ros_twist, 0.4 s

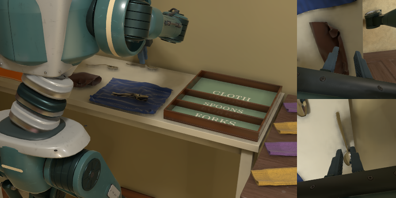R 618 -26 42, 32 -2 -95, 95 -1 32, 18. L 346 145 113, -1 0 -100, -92 40 1, 36. Base. Camera -886 -650 719, 82 33 -46, 38 -93 1

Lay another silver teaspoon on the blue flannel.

right_twist: {linear: {x: 0.001, y: -0.001, z: -0.008}, angular: {x: 0.00, y: 0.00, z: 0.00}}
right_gripper: {position: 0.018}
left_twist: {linear: {x: 0.000, y: 0.000, z: 0.000}, angular: {x: 0.00, y: 0.00, z: 0.00}}
left_gripper: {position: 0.036}
cmd_vel: {linear: {x: 0.000, y: 0.000}, angular: {z: 0.000}}
